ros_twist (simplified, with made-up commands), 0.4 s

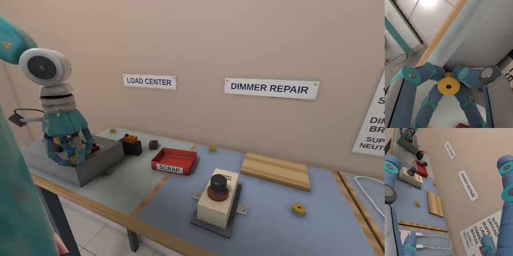R 402 -236 1166, 3 100 -7, 100 -3 5, 126, tips 0 -73 123, 72 0 123, 0 72 123, -72 0 123. L 159 527 927, -1 0 -100, -26 97 1, 18, tips 0 15 122, 15 0 122, 0 -16 122, -16 0 122. Base. Head 48 22. Camera 138 69 1152, 62 69 -37, 74 -67 0

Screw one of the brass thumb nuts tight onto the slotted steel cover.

right_twist: {linear: {x: 0.000, y: 0.000, z: 0.000}, angular: {x: 0.00, y: 0.00, z: 0.00}}
right_gripper: {position: 0.126}
right_thumb: {thumb_x: 0.000, thumb_y: 0.000, thumb_z: 0.000}
right_index: {index_x: 0.000, index_y: 0.000, index_z: 0.000}
right_middle: {middle_x: 0.000, middle_y: 0.000, middle_z: 0.000}
right_ring: {ring_x: 0.000, ring_y: 0.000, ring_z: 0.000}
left_twist: {linear: {x: 0.000, y: 0.000, z: 0.000}, angular: {x: -0.02, y: 0.00, z: -2.11}}
left_gripper: {position: 0.002}
left_thumb: {thumb_x: 0.000, thumb_y: 0.000, thumb_z: 0.000}
left_index: {index_x: 0.003, index_y: 0.000, index_z: 0.000}
left_middle: {middle_x: 0.000, middle_y: 0.000, middle_z: 0.000}
left_ring: {ring_x: 0.000, ring_y: 0.000, ring_z: 0.000}
cmd_vel: {linear: {x: 0.000, y: 0.000}, angular: {z: 0.000}}
head: {pan: 0.00, tilt: 0.00}
